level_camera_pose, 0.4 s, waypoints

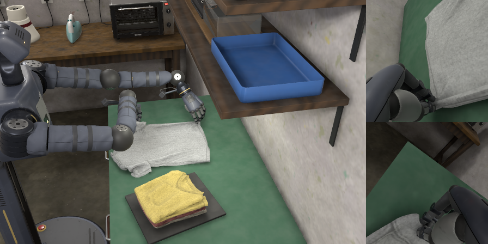R -269 1017 1498, 0 100 0, -5 0 100, 2, tips 15 35 125, 19 52 126, 4 51 126, -12 47 122, -28 49 109. L 45 1025 1523, 28 95 9, -45 5 89, 0, tips 14 -40 125, 20 -53 126, 4 -47 125, -13 -47 122, -28 -49 109. Base. Camera 1856, -1 56 83, 100 2 0
R433754624500600500495500600002t500500500i500500500m500500500r500500500l500500500 L511756631528595509455505589000t500500500i500500500m500500500r500500500l500500500 B500500500

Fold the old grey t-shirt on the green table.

R433751622500600496495504600000t503524491i501486495m501493496r500501500l500501500 L511754629530595507455508589000t503476490i500516494m501505497l500499500
